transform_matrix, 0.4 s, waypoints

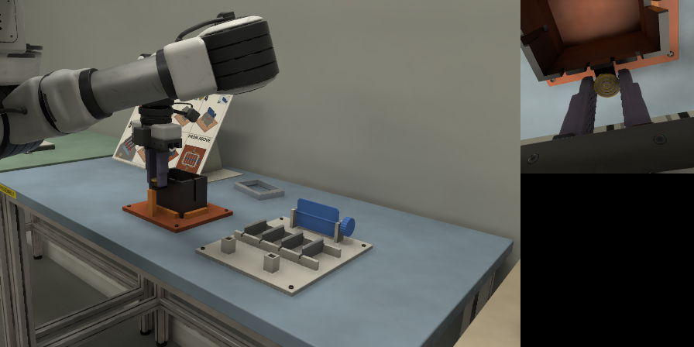R 563 29 90, 0 0 -100, -9 -100 0, 24. Base. Camera -67 -678 346, 79 56 -25, 58 -81 4
matrix: 0.996 -0.092 0.002 0.563 -0.092 -0.996 -0.001 0.029 0.002 0.001 -1.000 0.090; gripper: 0.024
base: 0.000 0.000 0.000

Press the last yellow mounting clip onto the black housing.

matrix: 0.996 -0.091 0.002 0.563 -0.091 -0.996 -0.001 0.029 0.002 0.001 -1.000 0.078; gripper: 0.000
